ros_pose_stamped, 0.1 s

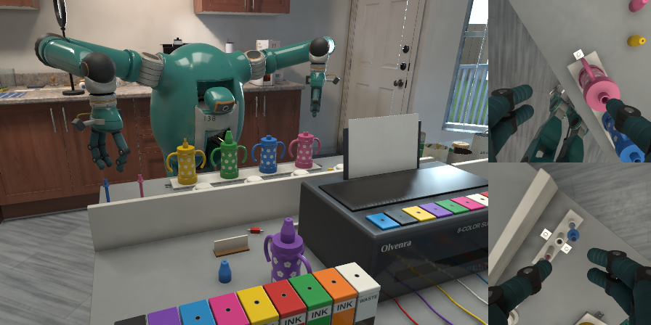R 434 -482 189, 0 0 -100, -90 -43 0, 36, tips 0 -27 146, 12 26 147, -12 26 147. L 350 313 222, 1 0 -100, 69 -73 1, 75, tips 0 47 145, 12 -46 147, -12 -45 147. Base. Camera 1288 -659 491, -78 53 -35, 56 83 0
right_pose: {position: {x: 0.4342, y: -0.4819, z: 0.1889}, orientation: {x: 0.846, y: -0.533, z: -0.002, w: 0.001}}
right_gripper: {position: 0.0359}
right_thumb: {thumb_x: 0.0000, thumb_y: -0.0270, thumb_z: 0.1457}
right_index: {index_x: 0.0115, index_y: 0.0261, index_z: 0.1468}
right_middle: {middle_x: -0.0115, middle_y: 0.0258, middle_z: 0.1468}
left_pose: {position: {x: 0.3496, y: 0.3131, z: 0.2218}, orientation: {x: 0.929, y: 0.370, z: 0.003, w: 0.002}}
left_gripper: {position: 0.0750}
left_thumb: {thumb_x: 0.0000, thumb_y: 0.0466, thumb_z: 0.1455}
left_index: {index_x: 0.0115, index_y: -0.0456, index_z: 0.1465}
left_middle: {middle_x: -0.0115, middle_y: -0.0454, middle_z: 0.1468}
base: {forward: 0.0000, left: 0.0000, turn_left: 0.000}

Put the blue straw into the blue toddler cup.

right_pose: {position: {x: 0.4393, y: -0.4969, z: 0.1879}, orientation: {x: 0.846, y: -0.533, z: 0.003, w: -0.001}}
right_gripper: {position: 0.0360}
right_thumb: {thumb_x: 0.0000, thumb_y: -0.0263, thumb_z: 0.1460}
right_index: {index_x: 0.0115, index_y: 0.0262, index_z: 0.1467}
right_middle: {middle_x: -0.0115, middle_y: 0.0260, middle_z: 0.1468}
left_pose: {position: {x: 0.3495, y: 0.3134, z: 0.2217}, orientation: {x: 0.929, y: 0.370, z: 0.003, w: 0.002}}
left_gripper: {position: 0.0757}
left_thumb: {thumb_x: 0.0000, thumb_y: 0.0475, thumb_z: 0.1454}
left_index: {index_x: 0.0115, index_y: -0.0460, index_z: 0.1465}
base: {forward: 0.0000, left: 0.0001, turn_left: 0.000}
